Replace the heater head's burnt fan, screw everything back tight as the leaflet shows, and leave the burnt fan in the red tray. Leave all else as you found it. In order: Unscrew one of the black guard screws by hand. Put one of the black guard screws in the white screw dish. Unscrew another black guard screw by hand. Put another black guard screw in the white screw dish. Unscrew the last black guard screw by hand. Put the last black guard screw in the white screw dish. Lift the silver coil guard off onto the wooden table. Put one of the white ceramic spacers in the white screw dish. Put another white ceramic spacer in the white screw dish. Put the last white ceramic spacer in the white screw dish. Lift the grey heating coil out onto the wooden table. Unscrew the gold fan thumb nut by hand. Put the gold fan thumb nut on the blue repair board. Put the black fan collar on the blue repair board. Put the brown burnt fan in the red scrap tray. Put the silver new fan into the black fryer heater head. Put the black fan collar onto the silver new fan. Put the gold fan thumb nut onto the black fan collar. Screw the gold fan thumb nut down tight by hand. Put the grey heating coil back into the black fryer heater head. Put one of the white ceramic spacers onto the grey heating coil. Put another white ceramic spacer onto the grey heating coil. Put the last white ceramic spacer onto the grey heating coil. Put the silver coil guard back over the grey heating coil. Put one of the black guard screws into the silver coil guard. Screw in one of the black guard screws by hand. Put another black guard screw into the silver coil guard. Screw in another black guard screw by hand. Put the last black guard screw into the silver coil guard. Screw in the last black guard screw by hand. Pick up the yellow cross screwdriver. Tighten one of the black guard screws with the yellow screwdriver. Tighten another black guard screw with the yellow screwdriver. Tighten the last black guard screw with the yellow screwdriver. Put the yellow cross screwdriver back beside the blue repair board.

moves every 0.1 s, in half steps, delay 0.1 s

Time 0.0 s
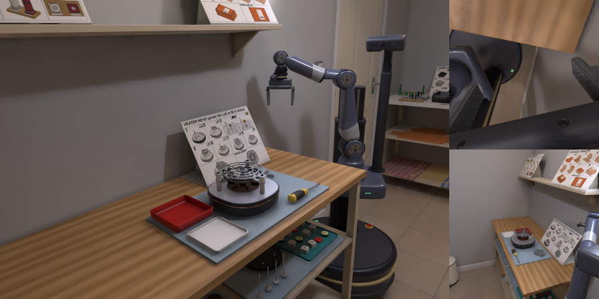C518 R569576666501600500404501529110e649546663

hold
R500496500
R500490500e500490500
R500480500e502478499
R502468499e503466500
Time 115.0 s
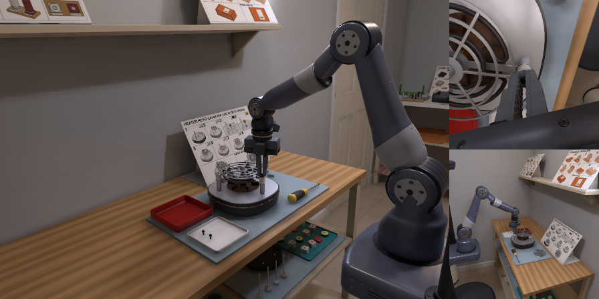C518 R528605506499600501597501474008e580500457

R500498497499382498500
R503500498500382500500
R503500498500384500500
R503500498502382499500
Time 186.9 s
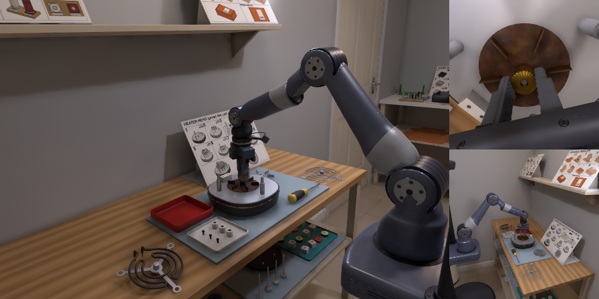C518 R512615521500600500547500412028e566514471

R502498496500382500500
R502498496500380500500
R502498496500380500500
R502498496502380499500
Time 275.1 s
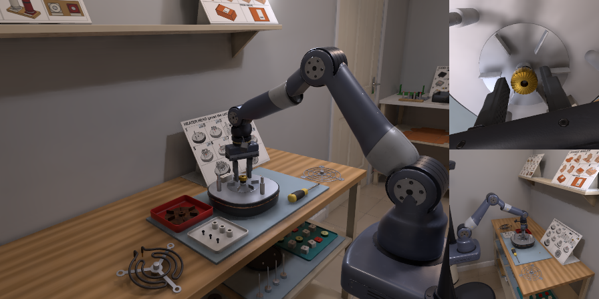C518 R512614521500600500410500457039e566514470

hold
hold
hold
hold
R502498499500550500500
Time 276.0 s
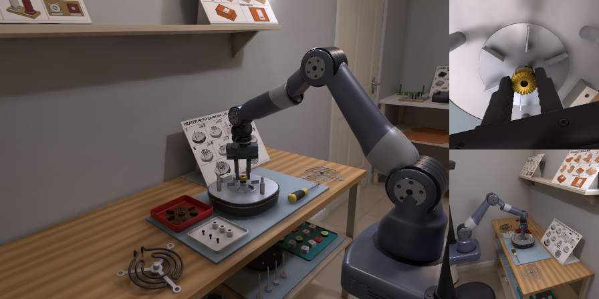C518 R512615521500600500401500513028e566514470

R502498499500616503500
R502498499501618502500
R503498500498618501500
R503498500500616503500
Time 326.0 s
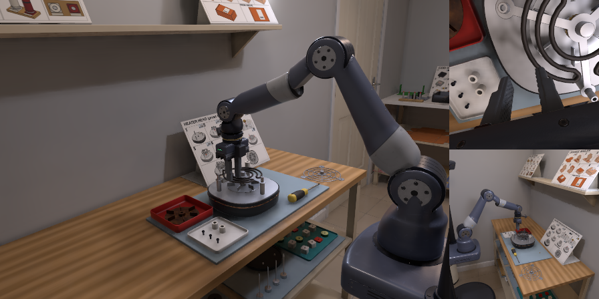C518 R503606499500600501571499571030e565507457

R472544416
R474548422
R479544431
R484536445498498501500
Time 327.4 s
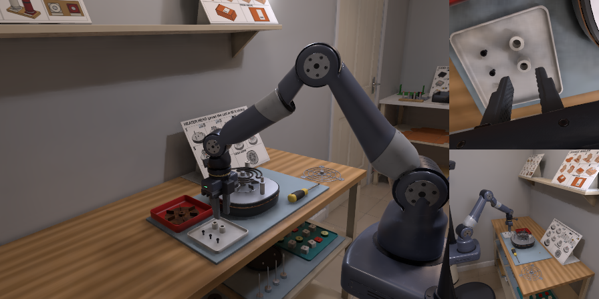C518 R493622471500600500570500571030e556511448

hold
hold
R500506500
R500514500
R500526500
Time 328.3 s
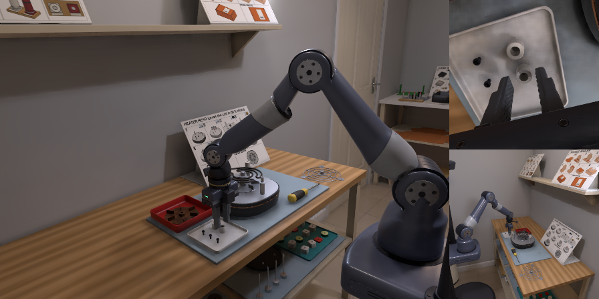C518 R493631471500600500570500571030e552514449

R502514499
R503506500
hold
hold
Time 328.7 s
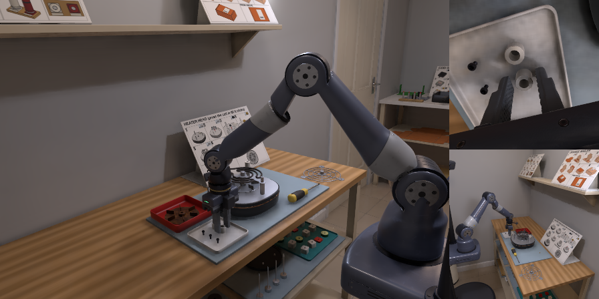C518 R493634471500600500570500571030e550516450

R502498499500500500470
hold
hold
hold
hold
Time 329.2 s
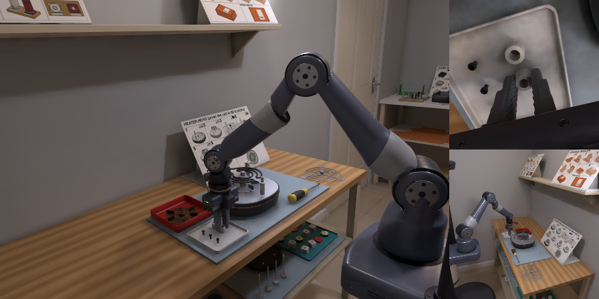C518 R493634471500600500570500571019e550516450

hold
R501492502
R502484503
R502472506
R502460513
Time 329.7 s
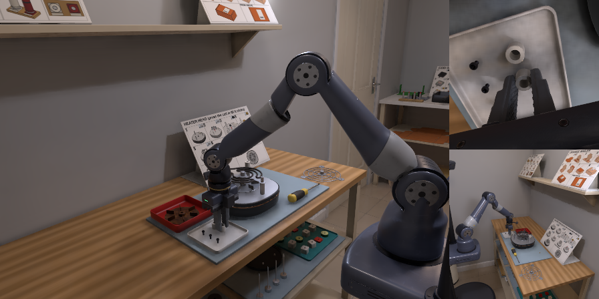C518 R493632471500600500570500571019e551516450

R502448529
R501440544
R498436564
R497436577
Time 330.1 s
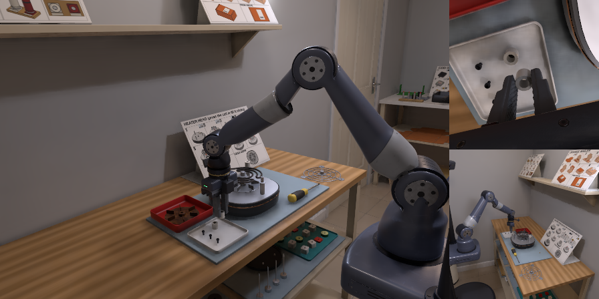C518 R492622477500600500570500571019e555512451

R498438584
R497438587
R499440588
R499444586
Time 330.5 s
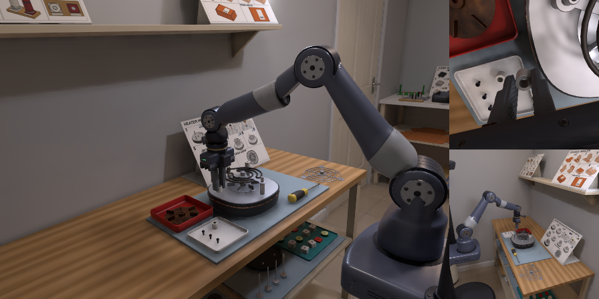C518 R491608495500600500570500571019e558513458

R497452577
R498462561
R501472544
R502480529
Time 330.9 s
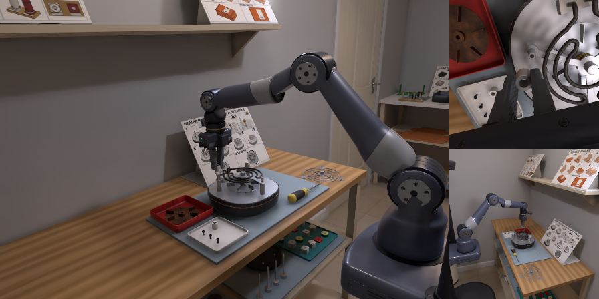C518 R490598512500600500570500571019e557517465

R501490514
hold
hold
hold
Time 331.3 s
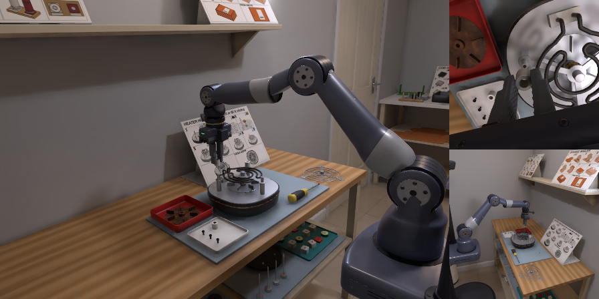C518 R490595516500600500570500571019e557519467

hold
hold
R502498496
hold
R502498499
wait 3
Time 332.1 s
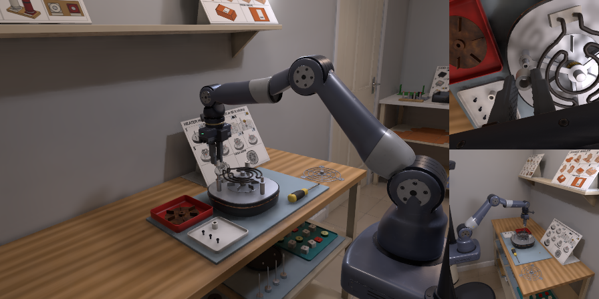C518 R490596516500600500570500571019e557519467

R504502499
R506504498
R507506500
R506508501
R503510500
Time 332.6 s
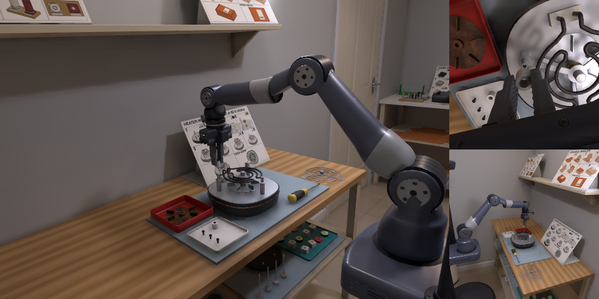C518 R490597516500600500570500571019e557518467

R502508499
R503508498
R503508498
R503510500
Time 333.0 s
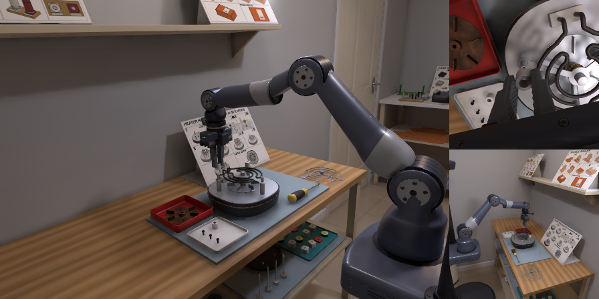C518 R490599516500600500570500571019e557519467

R503510500
R503508500
R502508499
R502508499
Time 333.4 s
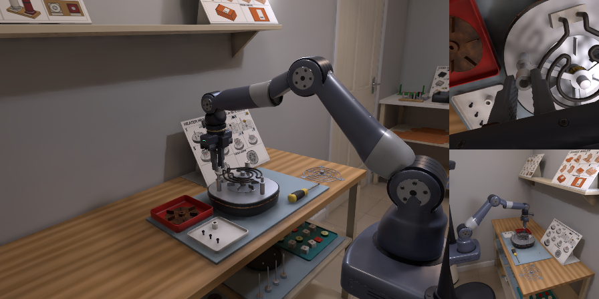C518 R490602516500600500570500571019e556519468

R502508499
R503510500
R504510499
R503508498
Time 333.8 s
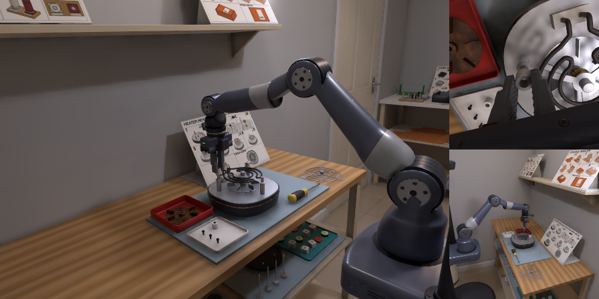C518 R490604516500600500570500571019e556520468

R502508499
R502510499
R503510500
R503508500
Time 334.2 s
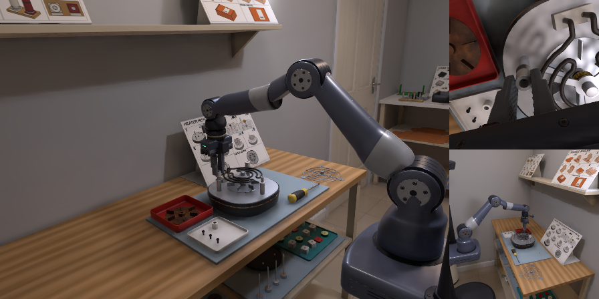C518 R490606516500600500570500571019e555521468

R503508500
R502508499
R502508499
R503508498
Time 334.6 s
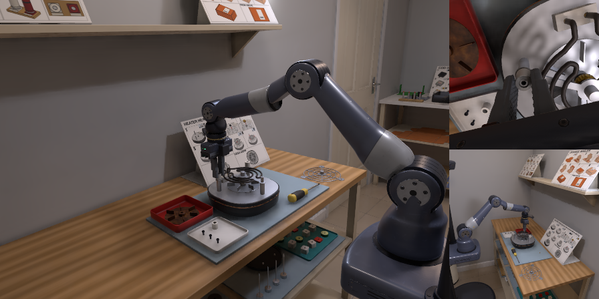C518 R490609516500600500570500571019e555521469

R503510498
R502498499
hold
hold
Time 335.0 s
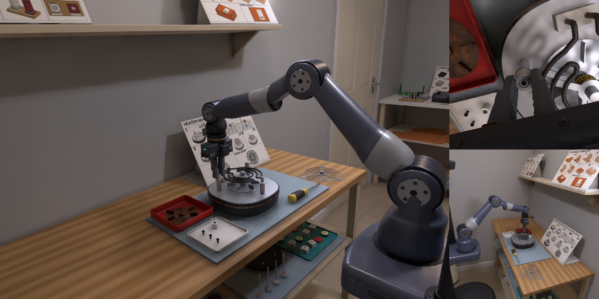C518 R490609516500600500570500571019e555521469

hold
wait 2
R504498499500500500511
hold
hold
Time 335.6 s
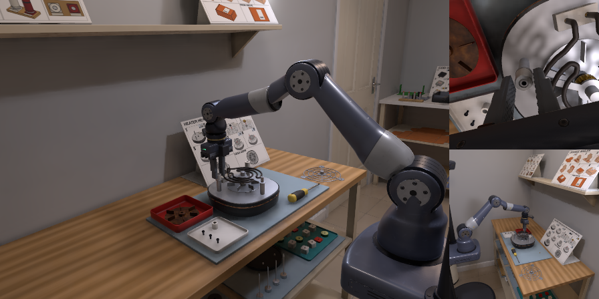C518 R490609516500600500570500571029e555521469

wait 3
R502492499
R502484499
R503474498
R502470493
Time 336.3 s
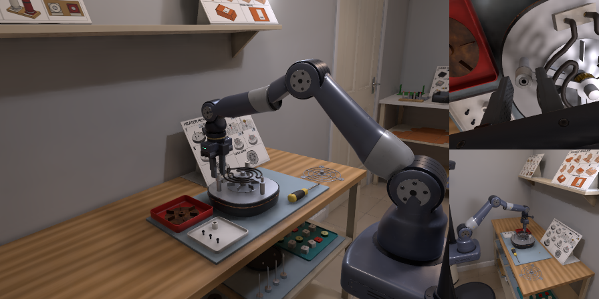C518 R490607516500600500570500571030e555521468

R500472480
R498480464500502500500
R498496447
R497514432
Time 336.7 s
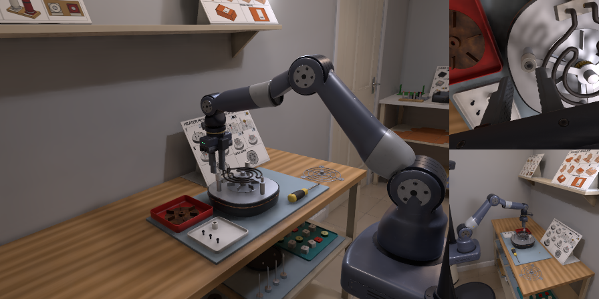C518 R490602511500600500571500571030e557518465

R494532422
R495544416
R495552416
R496556421
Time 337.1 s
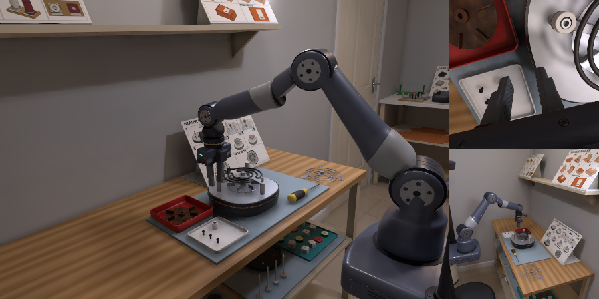C518 R489608495500600500571500571030e556514458

R497550432500502500500
R496540445
R498528461
R502518476
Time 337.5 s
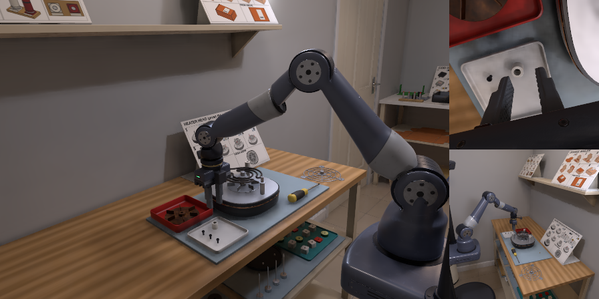C518 R487619480500600501571499570030e553515452

R502506489
hold
hold
R503498500
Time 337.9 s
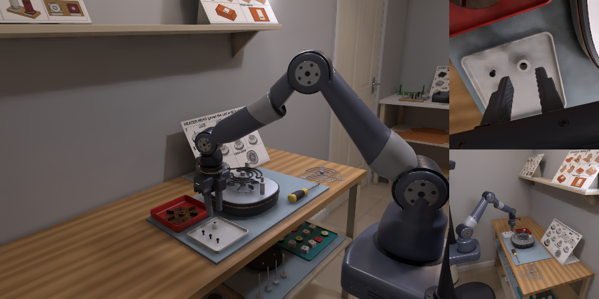C518 R487622477500600501571499570030e552515451

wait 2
R503506500
R501514502
R501526502
R501534502
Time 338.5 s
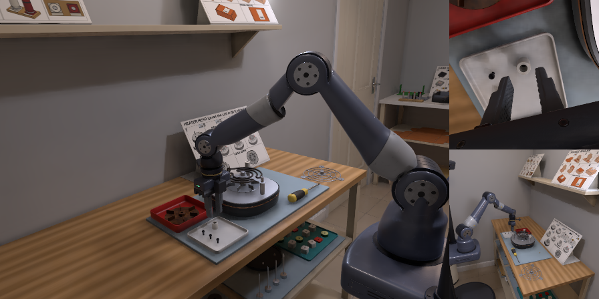C518 R487624477500600501571499570030e551516451

R503536500
R503534500
R503526500
R501514502
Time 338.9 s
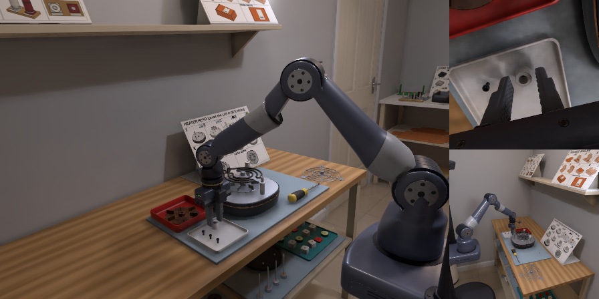C518 R487633477500600500571499570030e548519453

R503506500
hold
R502498499
R502498499498500501470
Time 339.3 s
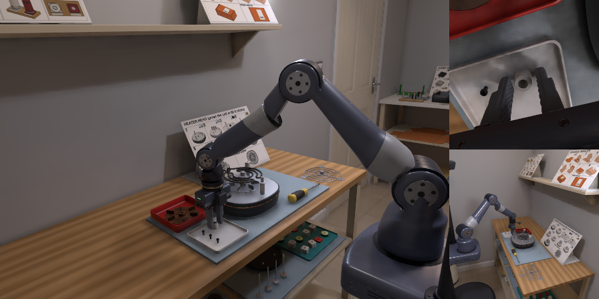C518 R487634477500600501571499570030e547520453

hold
hold
hold
hold
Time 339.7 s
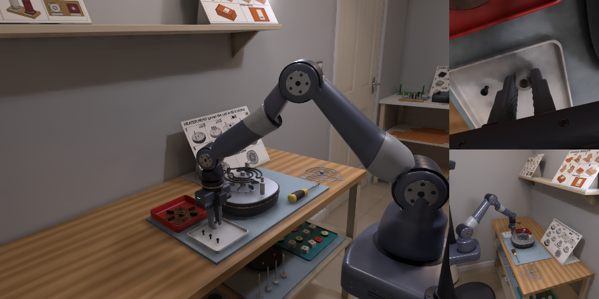C518 R487634477500600500571500570019e547520453

hold
R503492500
R503484500
R505474504
R509464506
R521452512
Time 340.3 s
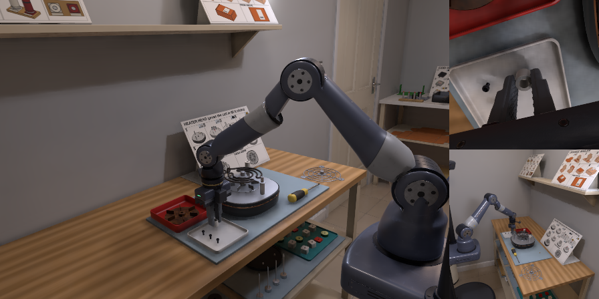C518 R487631477500600500571500570019e549519453

R533446520
R547440530
R556442538
R565444544
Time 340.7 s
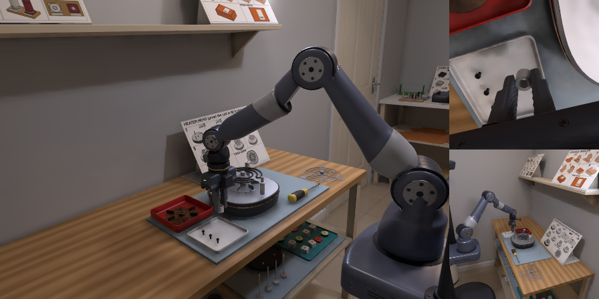C518 R493620482500600500571500570019e557512453

R569446546502500499500
R572446549
R572450549
R572452549
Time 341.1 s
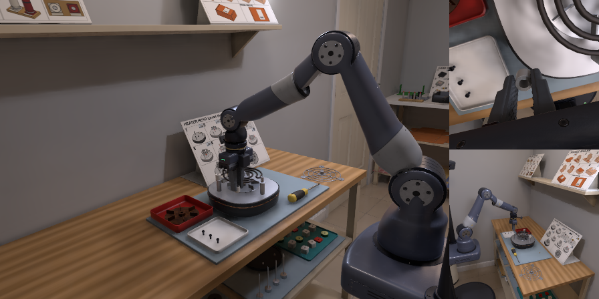C518 R508608492500600500571500570019e569504454

R569456546
R563462541
R552470533
R536478525
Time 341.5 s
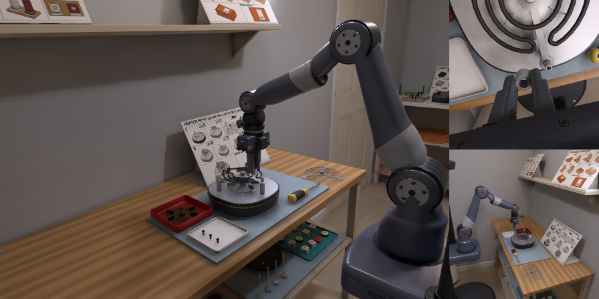C518 R522599502499600500571500570019e579499454

R522486516
R512494509
hold
hold
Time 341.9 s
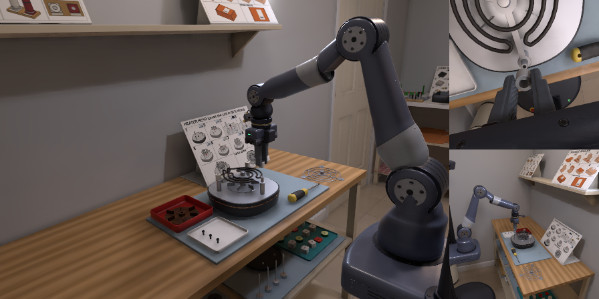C518 R528595506500600500571500570019e583498454

R502498499
hold
R502502496
R502506496
R502508496
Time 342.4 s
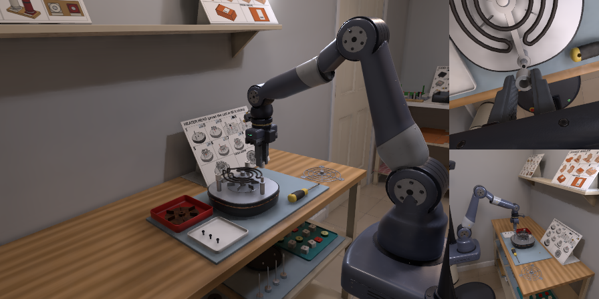C518 R528596505500600500571500570019e583498454

R502508496
R503508498
R502510499
R502510499
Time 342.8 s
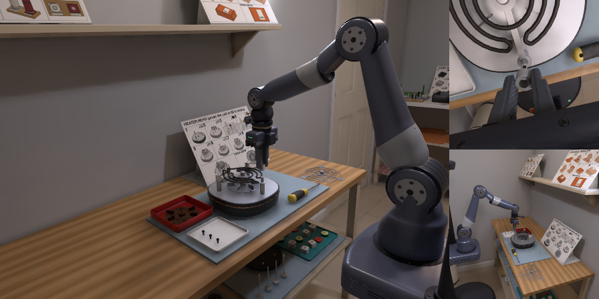C518 R528598505500600500571500570019e582498454

R502510499
R503510500
R503510500
R502510499
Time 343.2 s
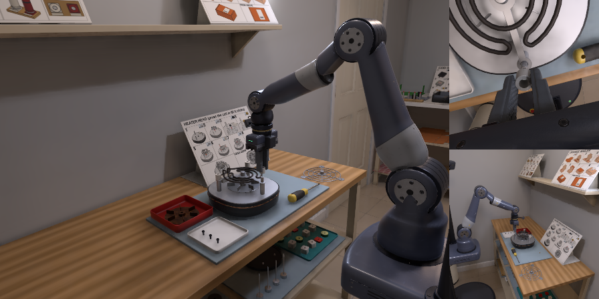C518 R528600505500600500571500570019e582499455

R500510500
R500510500
R503510500
R503510500
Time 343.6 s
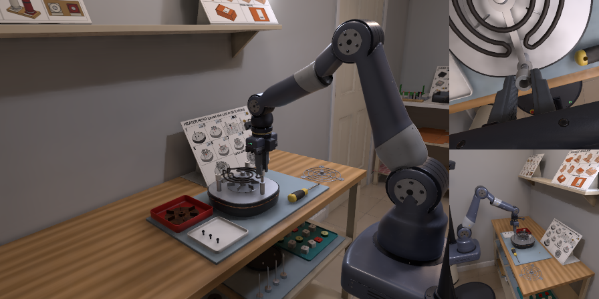C518 R528603505500600500571500570019e581499456

R502510499
R502510499
R502510499
R502510499
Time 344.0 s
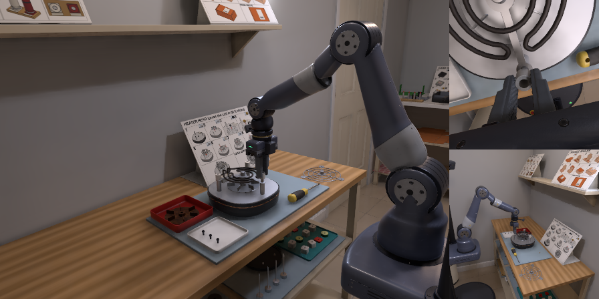C518 R528605505500600500571500570019e580500456

R502508499
R503508500
R503510500
R502512499
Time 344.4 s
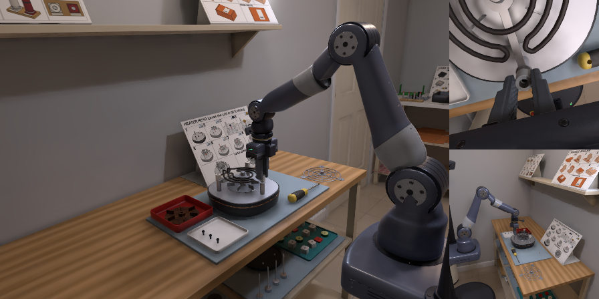C518 R528607505500600500571500570019e579500457

R502510499
R502508499
R502510499
R502498499
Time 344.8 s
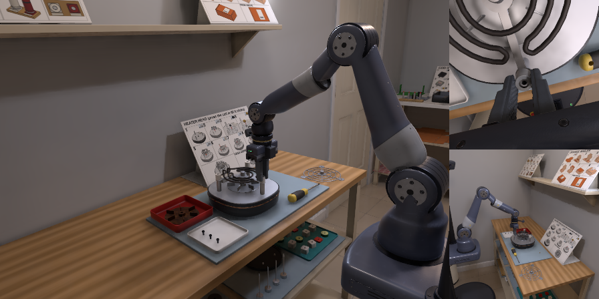C518 R528609505500600500571500570019e578501458

hold
hold
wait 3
R502500499500500500511
hold
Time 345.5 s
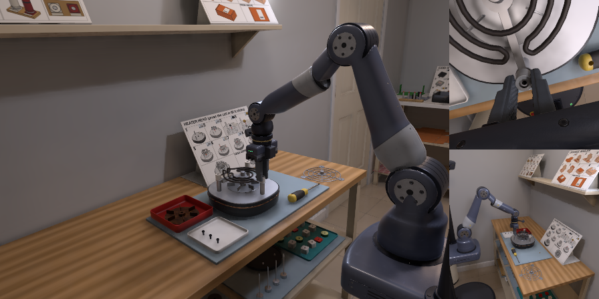C518 R528609505500600500571500570019e579501458

hold
hold
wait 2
R503492500
R503484500
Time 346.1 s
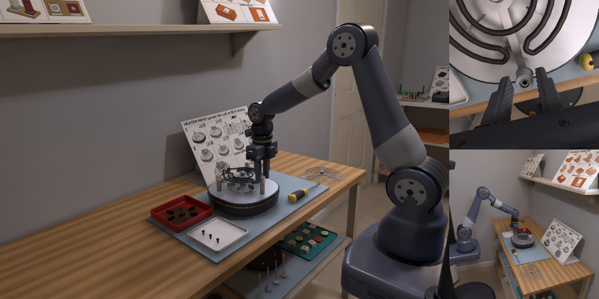C518 R528609505500600500571500570030e578501458

R504474502
R508470507
R518472517
R532478529
